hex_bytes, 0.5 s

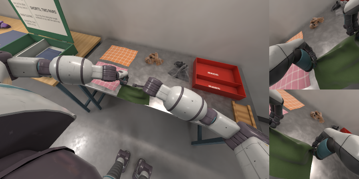R 111 623 385, -1 100 -1, 36 1 93, 0, tips 22 53 151, 31 71 154, 5 66 152. L -83 624 455, 0 100 -3, -36 -3 -93, 4, tips 22 -48 151, 30 -71 153, 6 -75 153. Base. Head 24 57. Camera 671, 0 84 54, 100 0 0

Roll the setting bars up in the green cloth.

8018037ED800800800FFF80280C7F78008008008008008007FA7F87ED800800800FEE80875D7CE7F98837E17FF85C7F1800800800800800
